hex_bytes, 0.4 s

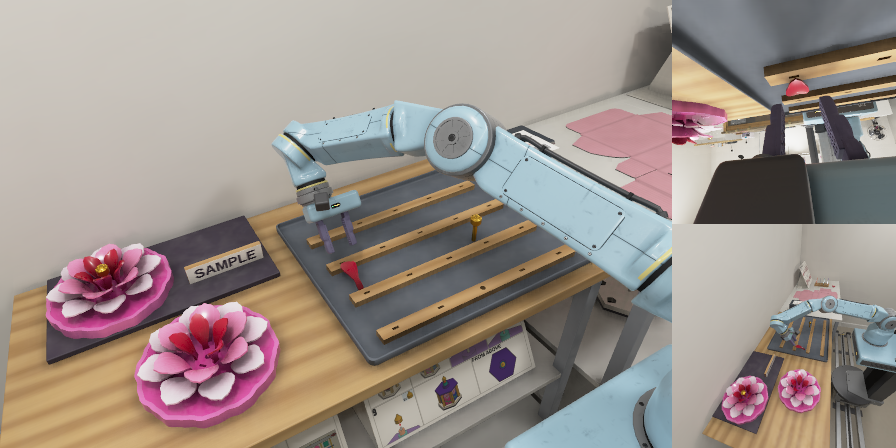R -50 554 692, 26 82 -51, 89 0 45, 36. Base. Camera 615, -5 59 81, 100 8 0

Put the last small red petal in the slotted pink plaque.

8047F983980080080080E800800800
